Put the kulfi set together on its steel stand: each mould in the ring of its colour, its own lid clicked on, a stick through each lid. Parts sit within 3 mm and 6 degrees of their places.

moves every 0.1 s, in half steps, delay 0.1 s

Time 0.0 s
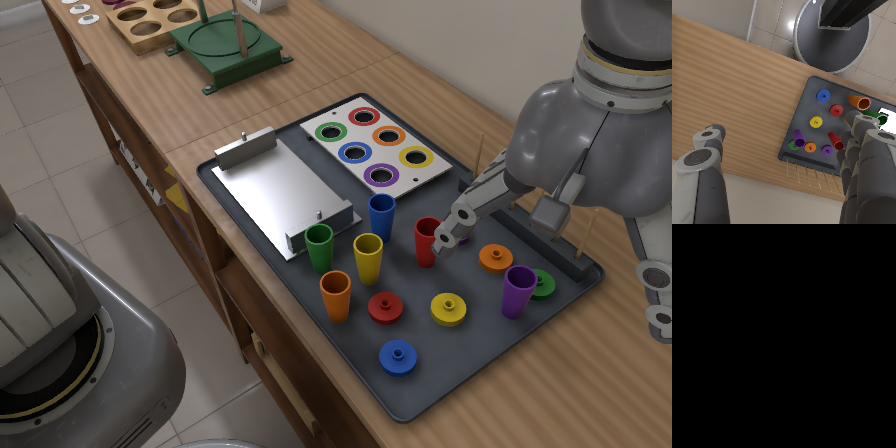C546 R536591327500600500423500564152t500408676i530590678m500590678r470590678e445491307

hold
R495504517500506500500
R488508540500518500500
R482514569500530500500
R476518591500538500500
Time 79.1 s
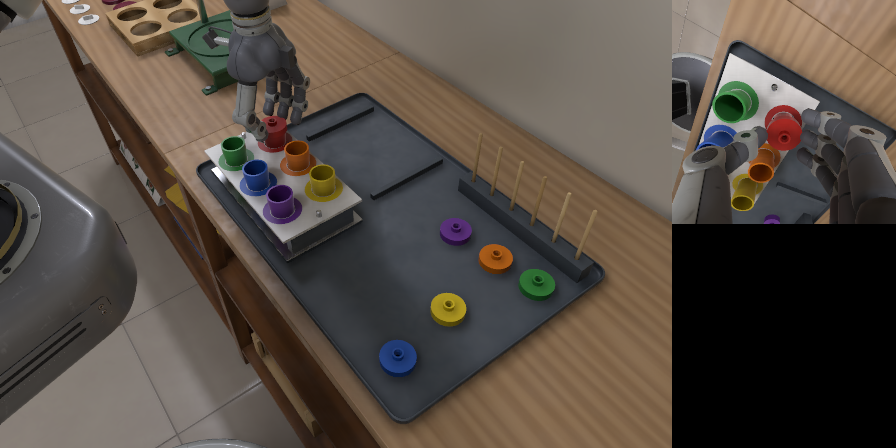C546 R459642455501600502551498586044t500466676i530531678m500533678r470530678e471499389

Rt500501500m500500499
R500504500t500498500i500502500m500502500r500502500
Rt500497500i500503500m500503500r500503500
Rt500496500i500504500m500504500r500504500
hold
Ri500502500m500501500r500502500
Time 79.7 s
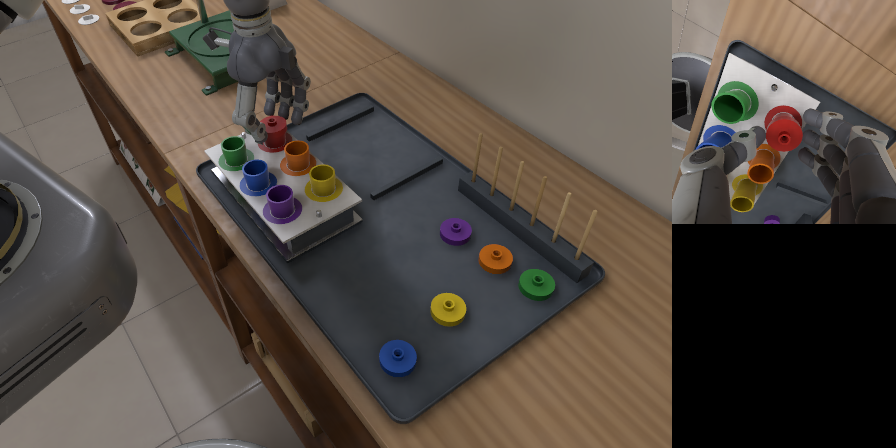C546 R459642455501600502551498586050t500463676i530534678m500536678r470533678e471500389

Ri500502500r500503500
Rt500499500
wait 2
R500484500t500497500i500503500m500503500r500503500
R502470494
R516464466
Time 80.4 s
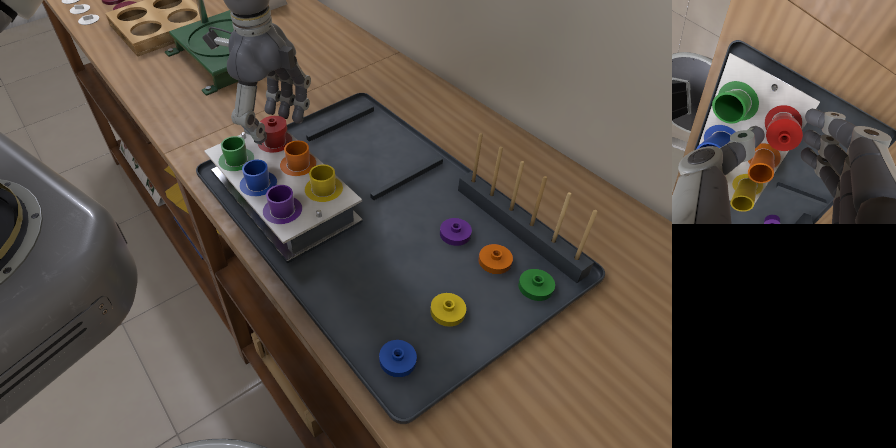C546 R459641455501600502551498586052t500461676i530537678m500537678r470537678e471499388

R530466436499498502500
R540478415499496502500e529458440
R543496405499494502500e530468441
R545506404499492502500e528474444
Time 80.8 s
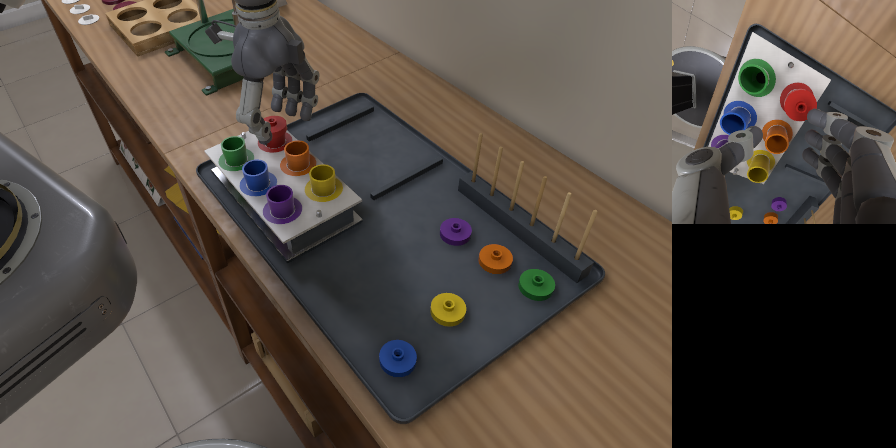C546 R464634442501600502549498587057t500459676i530539678m500539678r470539678e474490378

R545510404498492499500e525478447
R545510404498492499500e524480449
R545510404499492502500
R545510404499494502500
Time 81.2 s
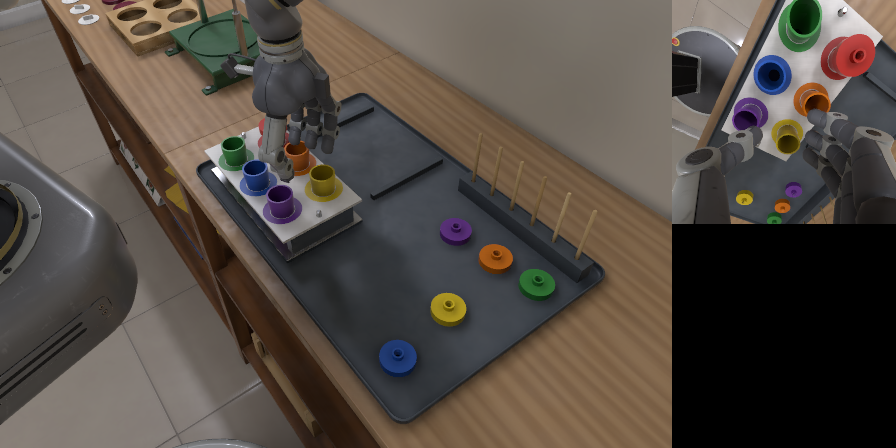C546 R474636421501600502544498590057t500459676i530539678m500539678r470539678e480484366

R546510405497494500500
R543510405497492500500
R543512405498492499500
R545510404500494500500
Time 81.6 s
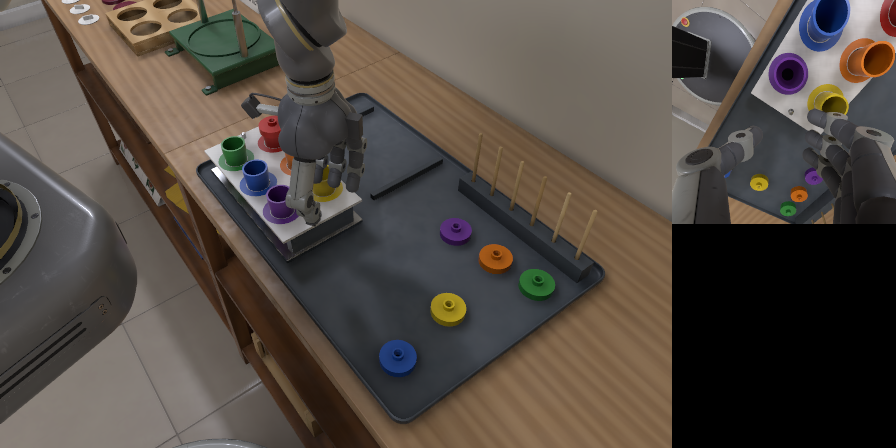C546 R483638399500600501538499592057t500459676i530539678m500539678r470539678e484481355

R543510405499492502500e524498439
R545510404497492500500e524500439
R545512404498494499500
R545514406500494500500
